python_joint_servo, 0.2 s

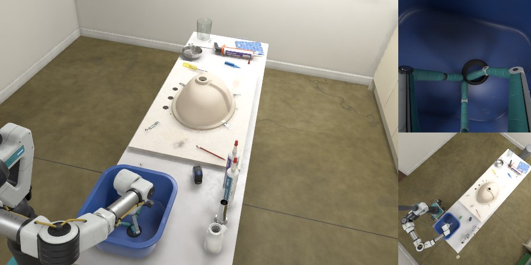R joints 102 10 -109 92 -85 72 5, 462 101 -18, 0 1 -100, -24 -97 -1, 9, tips 0 -11 166, 10 6 167, -9 5 167. Torso joints 265. Base. Camera 887 -637 1228, -18 74 -65, 95 29 7
arm.servo_j([1.785, 0.175, -1.900, 1.613, -1.484, 1.252, 0.081])
arm.gripper.move(0.009)
arm.move_thumb(0.000, -0.011, 0.166)
arm.move_index(0.010, 0.006, 0.167)
arm.move_middle(-0.009, 0.005, 0.167)
torso.move(0.265)
base.move(0.000, 0.000, 0.000)

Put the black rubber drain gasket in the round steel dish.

arm.servo_j([1.788, 0.177, -1.899, 1.615, -1.481, 1.257, 0.081])
arm.gripper.move(0.000)
arm.move_thumb(0.000, -0.008, 0.165)
arm.move_index(0.005, 0.003, 0.165)
arm.move_middle(-0.004, 0.003, 0.165)
